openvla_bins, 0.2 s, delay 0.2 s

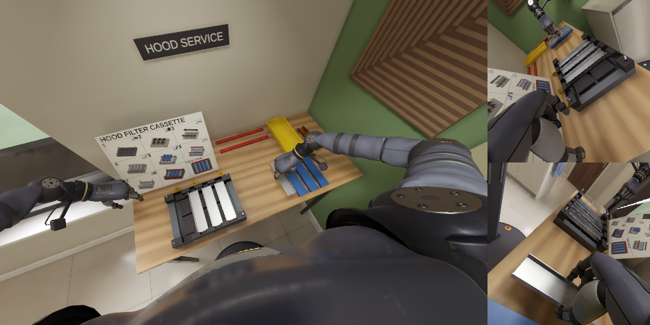R 177 63 757, 0 52 85, -93 32 -19, 25, tips 15 18 124, 15 73 126, 6 43 66, -10 40 59, -21 41 53. L -433 154 622, 0 53 85, -93 32 -20, 40, tips 15 -9 124, 15 -84 126, 6 -44 74, -10 -40 66, -21 -39 60. Base. Head -18 58. Camera 746, 0 -53 -85

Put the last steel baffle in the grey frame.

94 137 118 128 126 127 25 128 128 128 128 128 128 128 129 127 128 129 127 128 128 128 128 128 128 128 128 128 105 128 128 128 128 128 128 128 128 128 128 128 128 128 128 128 128 128 128 128 128
